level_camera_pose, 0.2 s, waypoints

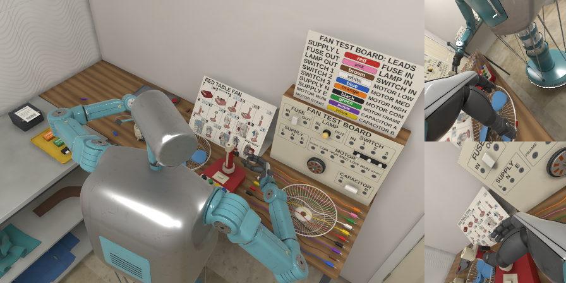R 174 1093 975, -79 0 61, 58 31 75, 37, tips 14 21 124, 21 73 125, 4 72 126. L -245 1129 1093, 2 99 14, -79 -7 61, 94, tips 15 8 124, 21 -101 126, 4 -101 125. Base. Camera 1281, 2 71 70, 100 -2 0
R544773494421500561558531575037t500500500i500500500m500500500 L439782523502599514421493561094t500500500i500500500m500500500 B500500500

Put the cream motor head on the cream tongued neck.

Rt500500501 L435783521500600498408500539094t500500501
